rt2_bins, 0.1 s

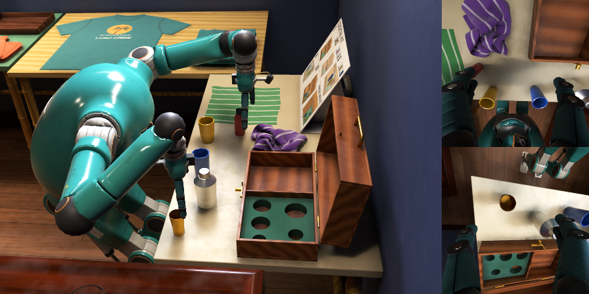R 347 -362 956, -2 20 -98, -20 96 20, 126, tips 0 -75 146, 12 74 147, -12 74 147. L 487 1 982, 0 0 -100, 0 -100 0, 126, tips 0 75 145, 12 -74 147, -12 -74 147. Base. Camera 640 -1384 1825, -14 81 -57, 99 13 -6

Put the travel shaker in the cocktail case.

0 130 134 127 128 127 132 0 128 128 128 128 128 128 128 128 128 128 128 128 128 128 128 0 128 128 128 128 128 128 128 128 128 128 128 128
